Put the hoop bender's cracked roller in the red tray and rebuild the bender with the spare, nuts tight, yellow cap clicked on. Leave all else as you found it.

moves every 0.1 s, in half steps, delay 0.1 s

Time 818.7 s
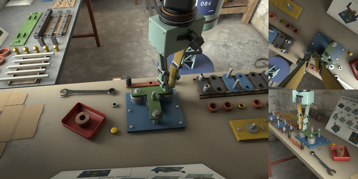C549 R525616358500600500408500460018e553439425

R500500500500582500500
R500500500500582500500
R500500500500582500500
R500500500500582500500
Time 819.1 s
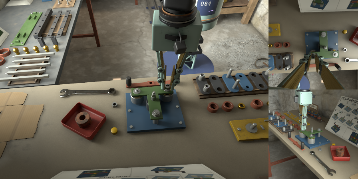C549 R525616358500600500404500528018e553439425

R500500500501580502500
R500500500501582502500
R500500500500582500500
R500500500500582500500
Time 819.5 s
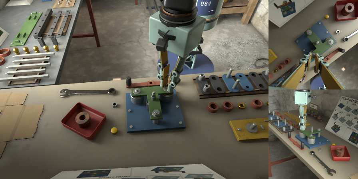C549 R525616358500600500432500573018e553439425

R500500500500582500500
R500500500500582500500
R500500500500582500500
R500500500500580500500
